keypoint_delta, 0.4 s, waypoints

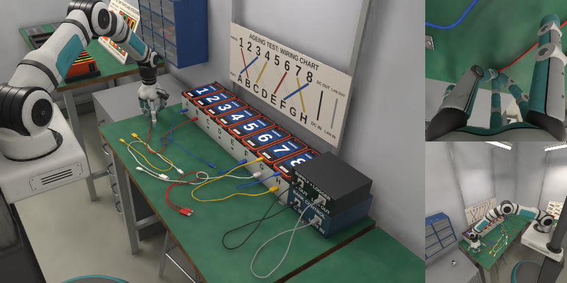R -264 836 1430, 0 100 0, -99 0 11, 2, tips 0 -8 144, 102 -33 139, 6 7 145, -6 8 145, -95 -31 142. Base. Camera 861, -1 57 82, 100 1 0

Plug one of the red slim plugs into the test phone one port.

R495499503491500492507500509t500513491i493502504m492490492r507491492l504501502 B500500500
